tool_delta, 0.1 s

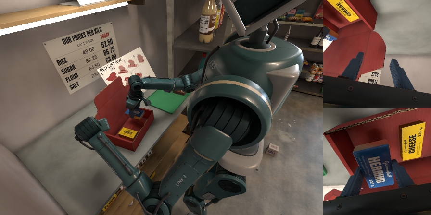R -182 595 647, -19 98 9, -38 1 -92, 57. L -306 495 440, -33 71 63, -88 0 -47, 56. Base. Camera 698, -3 66 75, 100 5 0

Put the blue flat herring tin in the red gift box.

R508512542499500500490 L500500500
